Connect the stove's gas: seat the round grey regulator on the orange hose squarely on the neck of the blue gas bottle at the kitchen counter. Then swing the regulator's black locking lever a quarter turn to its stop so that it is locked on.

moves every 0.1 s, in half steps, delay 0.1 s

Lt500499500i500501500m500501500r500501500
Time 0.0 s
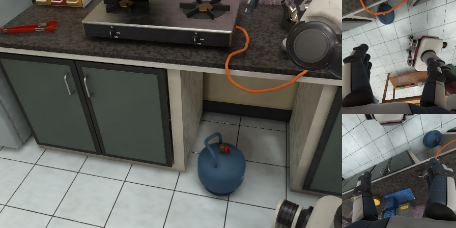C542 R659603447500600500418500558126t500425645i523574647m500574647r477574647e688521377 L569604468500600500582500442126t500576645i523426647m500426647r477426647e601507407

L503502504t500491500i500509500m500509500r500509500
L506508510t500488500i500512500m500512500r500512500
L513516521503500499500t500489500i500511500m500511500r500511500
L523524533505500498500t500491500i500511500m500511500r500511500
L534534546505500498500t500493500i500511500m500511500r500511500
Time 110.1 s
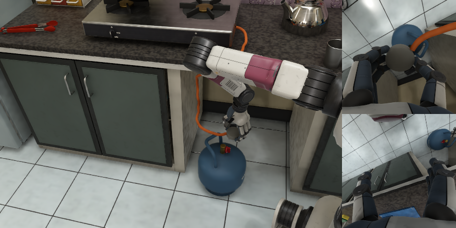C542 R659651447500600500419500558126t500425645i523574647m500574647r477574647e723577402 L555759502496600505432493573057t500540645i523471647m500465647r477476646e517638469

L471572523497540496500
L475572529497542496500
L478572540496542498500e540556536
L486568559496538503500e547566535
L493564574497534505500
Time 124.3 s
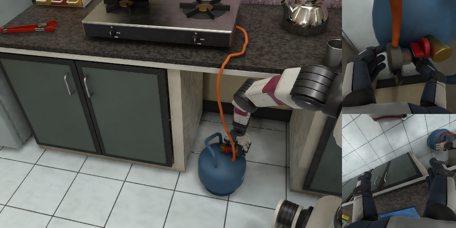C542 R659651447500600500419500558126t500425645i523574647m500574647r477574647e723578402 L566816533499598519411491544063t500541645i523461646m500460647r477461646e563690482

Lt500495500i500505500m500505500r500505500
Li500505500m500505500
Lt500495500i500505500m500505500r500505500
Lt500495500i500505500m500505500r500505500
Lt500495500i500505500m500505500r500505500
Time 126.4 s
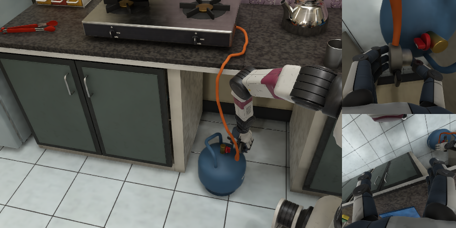C542 R659651447500600500419500558126t500425645i523574647m500574647r477574647e723577402 L570808531500598520410491542041t500530644i523471647m500470647r477470646e559680488

L511428467499488497500
L508416461499486497500
L504408456500484496500
L501406453500482496500
L500404450500482496500
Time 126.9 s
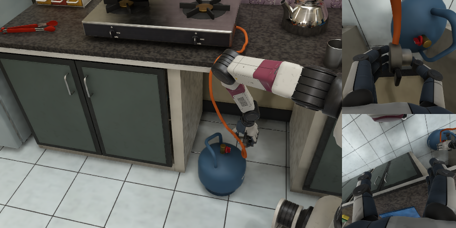C542 R659651447500600500419500558126t500425645i523574647m500574647r477574647e723577402 L572785520501598522404494529041t500530644i523471647m500471647r477471646e538659487

L498404449499482497500
L497404451499480497500
L499404452497480496500
L500402454496480495500
L502402460496480495500
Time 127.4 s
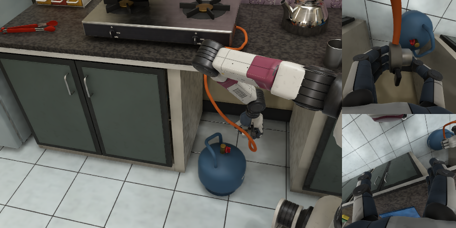C542 R659651447500600500419500558126t500425645i523574647m500574647r477574647e723578402 L572762508501597523401498513041t500530644i523471647m500471647r477471646e524646478

L503400465493478496500
L504398468490476497500
L506396472489476496500e467460448
L506396476489476496500
L508396482487476495500
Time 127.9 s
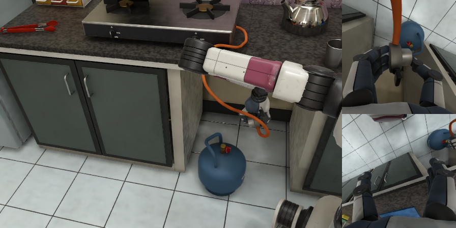C542 R659651447500600500419500558126t500425645i523574647m500574647r477574647e723577402 L574734499501598518400503492041t500530644i523471647m500471647r477471646e513635463

L509394487485474494500
L510394490482472495500
L511392492481472494500
L514392496481474494500
L514392499481474494500
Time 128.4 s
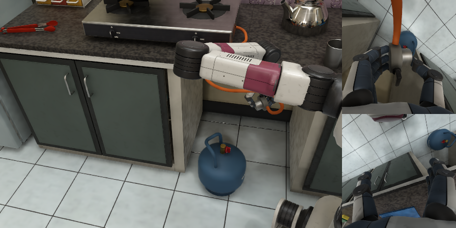C542 R659651447500600500419500558126t500425645i523574647m500574647r477574647e723577402 L576706495504600506406506466041t500530644i523471647m500471647r477471646e508630453

L514392503483472493500
L517392507487470491500
L519394515492468489500
L521398523500468488500
L522406530505468487500
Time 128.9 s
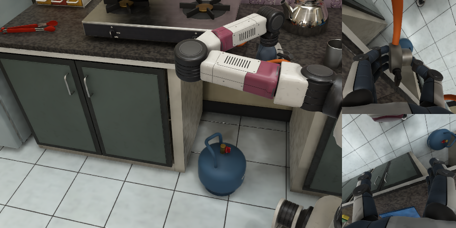C542 R659651447500600500419500558126t500425645i523574647m500574647r477574647e723577402 L581679497512599499420509441041t500530644i523472647m500471647r477471646e508631453

L522414535511468488500
L523424540515468490500
L526434544516470491500
L528448549520472493500
L527462554523472496500
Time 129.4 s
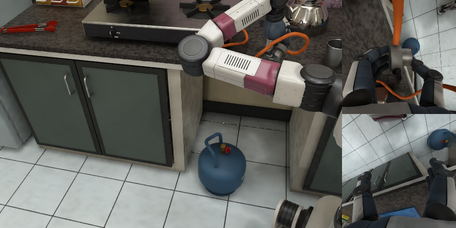C542 R659651447500600500419500558126t500425645i523574647m500574647r477574647e723577402 L587658508520596516442525423041t500530644i523472647m500471647r477471646e511632461

L530478558523472499500
L532492561524472502500
L534508567526474507500
L535520569526476510500
L536530572525476512500
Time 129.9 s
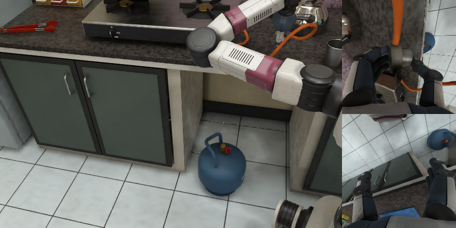C542 R659651447500600500419500558126t500425645i523574647m500574647r477574647e723577402 L595656525511590542462543418041t500530644i523472647m500471647r477471646e519632472

L535534569525476512500
L533534564525480512500
L528530557522484510500e548522542
L519522540514488508500
L512514525509492505500
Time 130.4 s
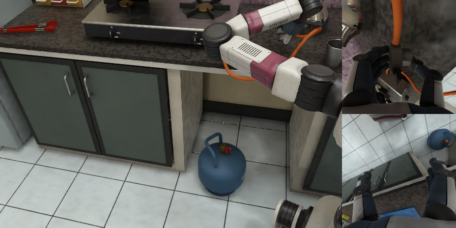C542 R659651447500600500419500558126t500425645i523574647m500574647r477574647e723577402 L603664543494579560473557422041t500530644i523472647m500471647r477471646e532636486

L506504510505496503500
hold
hold
hold
L499506502498502499500
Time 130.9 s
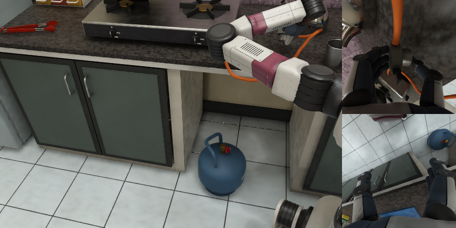C542 R659651447500600500419500558126t500425645i523574647m500574647r477574647e723577402 L604665545490577563475559424041t500530644i523472647m500471647r477471646e535637489

L501516507496504498500
L501526510497506496500
L502532508498506495500
L502528505
L501522503499502497500
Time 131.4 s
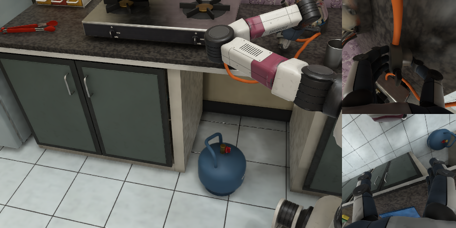C542 R659651447500600500419500558126t500425645i523574647m500574647r477574647e723577402 L605671547495578563474559424041t500530644i523472647m500471647r477471646e533638487

L499518502
L499516502t500480494i500512496m500513496r500512497
Lt500493499i500504499m500504499r500504499
L502500501t500501500i500499500m500499500r500499500
L499498502t500502500i500498500m500498500r500498500
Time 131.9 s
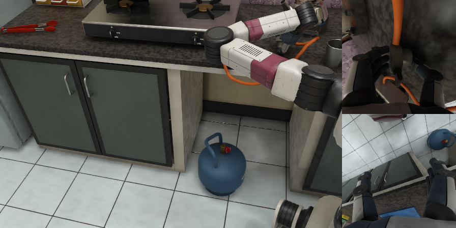C542 R659651447500600500419500558126t500425645i523574647m500574647r477574647e723577402 L605675548496578563474560424043t500531645i523471646m500470647r477470646e532639486

L496498503t500503499i500497500m500497500r500497500
L492496502t500504500i500496500m500496500r500496500
L487496502t500513500i500487500m500487500r500487500
L482496499t500519500i500484500m500481499r500481500
L478496499t500521500i500487500m500481499r500486500
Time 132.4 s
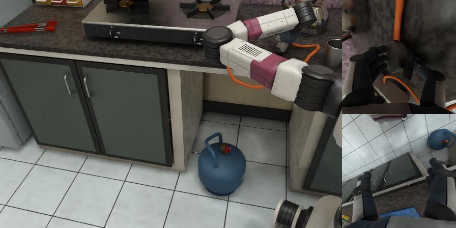C542 R659651447500600500419500558126t500425645i523574647m500574647r477574647e723577402 L603674548496578563474560424058t500537644i523463647m500461647r477462646e531638486

L472498496t500520499m500492499r500494500
L468500496t500519499m500501500r500501500
L462502495t500518499
L460500494
L457492490498498499500t500514499
